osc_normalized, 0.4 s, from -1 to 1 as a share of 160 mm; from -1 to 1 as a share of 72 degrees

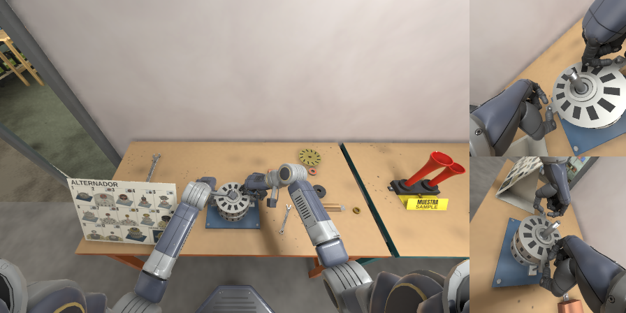R 477 -73 120, -1 -1 -100, 44 90 -1, 7, tips 17 31 106, 18 63 108, 7 43 72, -10 41 63, -22 40 56. L 478 93 121, -1 1 -100, -100 3 1, 6, tips 18 -31 106, 18 -63 108, 7 -43 73, -10 -41 61, -22 -39 56. Base. Head 0 50. Camera 110 -1 811, 64 0 -77, 0 -100 0

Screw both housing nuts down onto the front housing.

[0.001, 0.012, -0.001, 0.005, 0.007, 0.608, 0.85, 0.000, 0.000, 0.000, 0.000, 0.000, 0.000, 0.000, 0.000, 0.000, 0.001, -0.001, 0.014, 0.005, -0.002, 0.020, -0.015, -0.005, 0.003, -0.003, -0.001, 0.617, 0.86, 0.000, 0.000, 0.000, 0.000, 0.000, 0.000, -0.006, 0.001, 0.005, 0.000, 0.001, 0.010, 0.005, 0.000, 0.010, 0.000, 0.000, 0.000, 0.000, 0.000]
